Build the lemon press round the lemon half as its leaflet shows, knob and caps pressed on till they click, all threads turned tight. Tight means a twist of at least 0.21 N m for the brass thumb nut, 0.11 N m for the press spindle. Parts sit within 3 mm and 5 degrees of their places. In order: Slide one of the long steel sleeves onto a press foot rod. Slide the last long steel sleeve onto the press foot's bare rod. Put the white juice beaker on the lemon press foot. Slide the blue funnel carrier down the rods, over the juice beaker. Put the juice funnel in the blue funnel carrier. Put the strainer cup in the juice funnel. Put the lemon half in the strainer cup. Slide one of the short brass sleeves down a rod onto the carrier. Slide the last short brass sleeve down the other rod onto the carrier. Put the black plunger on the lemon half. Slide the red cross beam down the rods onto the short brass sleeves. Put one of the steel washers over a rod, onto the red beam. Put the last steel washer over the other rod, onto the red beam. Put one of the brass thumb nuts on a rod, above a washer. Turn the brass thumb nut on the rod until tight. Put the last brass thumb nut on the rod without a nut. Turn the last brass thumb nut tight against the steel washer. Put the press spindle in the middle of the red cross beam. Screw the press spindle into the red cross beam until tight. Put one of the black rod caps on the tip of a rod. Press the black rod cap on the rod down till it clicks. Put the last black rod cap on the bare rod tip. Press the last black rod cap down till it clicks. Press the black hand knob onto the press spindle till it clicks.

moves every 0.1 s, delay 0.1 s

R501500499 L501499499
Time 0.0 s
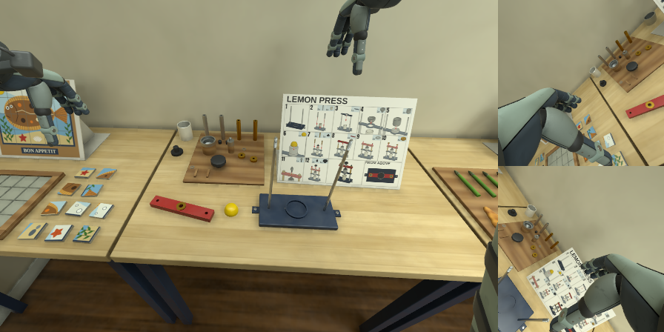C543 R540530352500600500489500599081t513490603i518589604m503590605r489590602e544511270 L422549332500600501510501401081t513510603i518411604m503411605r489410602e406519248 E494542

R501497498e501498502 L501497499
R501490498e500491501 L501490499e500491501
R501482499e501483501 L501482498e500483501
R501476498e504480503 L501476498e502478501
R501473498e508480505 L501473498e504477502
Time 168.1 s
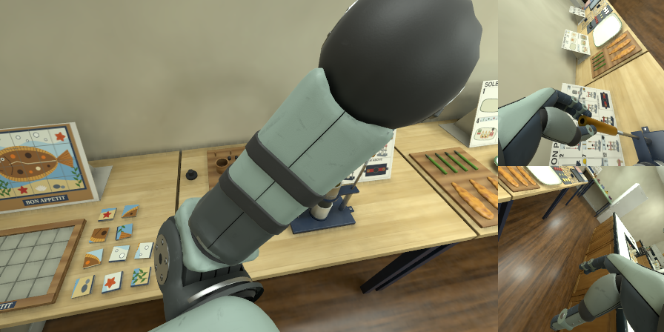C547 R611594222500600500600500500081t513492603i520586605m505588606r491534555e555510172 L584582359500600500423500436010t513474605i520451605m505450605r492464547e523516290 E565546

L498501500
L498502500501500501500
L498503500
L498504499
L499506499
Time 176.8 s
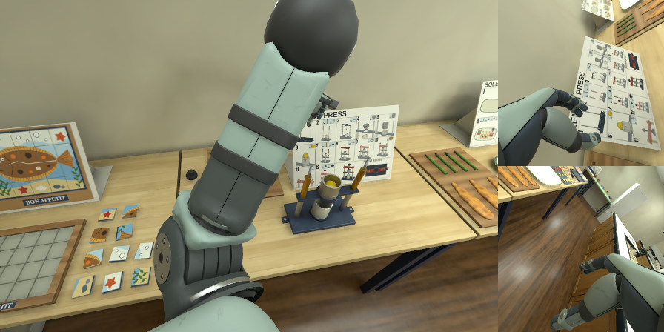C547 R611594222500600500600500500081t513492603i520586605m505588606r491534555e555510172 L541600393500600502441502419037t512485604i520435605m506436605r492466555e512519315 E565546

L450521507500491500500e491504514
L450522506500492500500
L450522505499493500500
L451522505499494500500
L451523505500495500500
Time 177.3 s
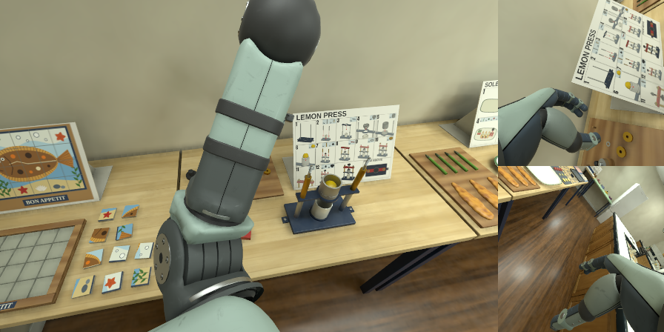C547 R611594222500600500600500500081t513492603i520586605m505588606r491534555e555510172 L517612397500600501452501412037t512485604i520435605m506436605r492466555e504521324 E565546

L451523505500495500500
L451523504500496500500
L451523503500497501500
L452523503500497500500
L452524502
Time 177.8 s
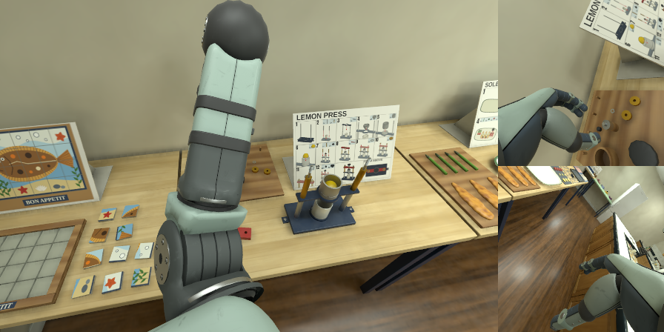C547 R611594222500600500600500500081t513492603i520586605m505588606r491534555e556510172 L487627400500600500460500408037t512485604i520435605m506436605r492466555e490528336 E565546

L451525502500498500500
L452525502
L453524502500498500500
L452524502e479532517
L451525501501498501500e478536516
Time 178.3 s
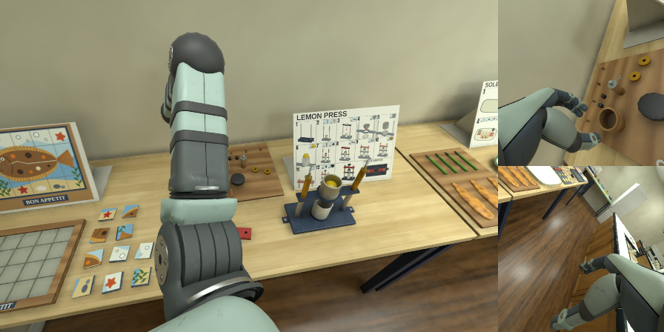C547 R612594222500600500600500500081t513492603i520586605m505588606r491534555e556510172 L464640402501600500463500407037t512485604i520435605m506436605r492466555e474543346 E565546

L452525502
L456525502500499500500
L462525501
L476522500500499500500e485529504
L491516499
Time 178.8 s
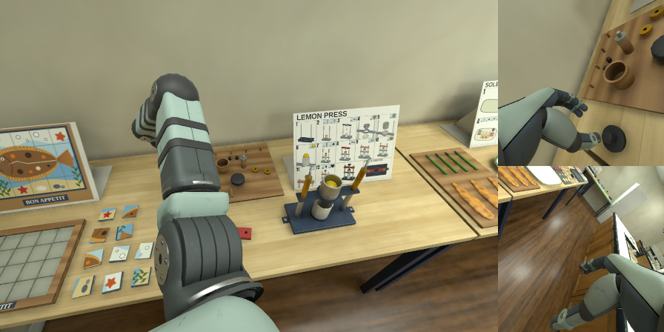C547 R612593222500600500600500500081t513492603i520586605m505588606r491534555e556510172 L440655403500600499465500406037t512485604i520435605m506436605r492466555e461561350 E565546

L499508499
hold
hold
hold
L499505498
